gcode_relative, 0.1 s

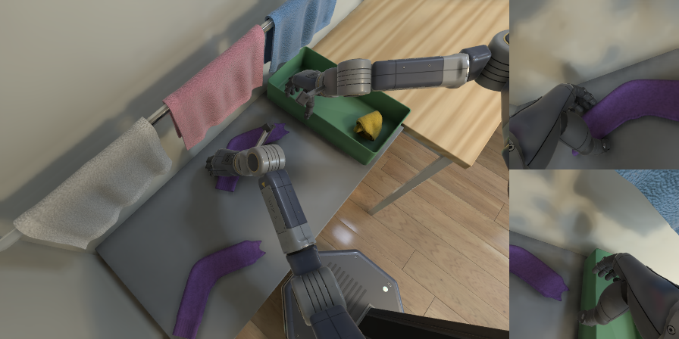R 564 -261 119, 5 6 -100, 95 -31 3, 74, tips 15 2 125, 21 91 126, 4 92 125, -13 92 122, -27 89 109. L 607 -14 15, 5 -5 -100, -93 -36 -3, 68, tips 15 -5 125, 21 -88 126, 4 -89 125, -13 -89 121, -27 -88 109. Camera 315 171 775, 28 -28 -92, -74 -67 -3

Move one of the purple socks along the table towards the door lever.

T1 G91 G1 X0.0 Y0.0 Z0.0 A0.0 B0.0 C0.0 S74.9
T2 G91 G1 X0.0 Y0.0 Z0.0 A0.0 B0.0 C0.0 S53.4
T2 M100 (thumb) 1.0 -4.4 0.2
T2 M100 (index) -0.1 4.4 0.0
T2 M100 (middle) 0.0 1.7 0.0
T2 M100 (ring) 0.0 4.0 0.0
T2 M100 (little) 0.2 4.8 0.5
